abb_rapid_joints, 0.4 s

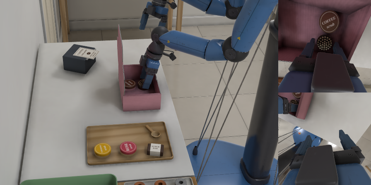R joints 21 -12 123 18 -99 -53, 397 -268 157, 29 21 -93, 59 -81 0, 94. L joints -40 8 80 -10 -77 41, 447 -48 35, 25 0 -97, 0 -100 0, 65. Torso joints 785. Base. Camera 665 1464 1072, -10 -81 -58, -99 12 2
T_ROB_R: MoveAbsJ [21.4,-11.9,122.9,17.8,-99.1,-53.0], vmax, fine, tool0;
T_ROB_R: g_MoveTo 94.0;
T_ROB_L: MoveAbsJ [-40.4,8.4,80.2,-9.7,-77.5,41.3], vmax, fine, tool0;
T_ROB_L: g_MoveTo 65.0;
Set_torso [784.6];
Set_base [0.0,0.0,0.0];

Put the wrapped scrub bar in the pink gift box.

T_ROB_R: MoveAbsJ [21.3,-11.9,123.0,17.7,-99.1,-52.8], vmax, fine, tool0;
T_ROB_L: MoveAbsJ [-38.0,5.6,97.6,-9.2,-90.8,36.1], vmax, fine, tool0;
T_ROB_L: g_MoveTo 60.0;
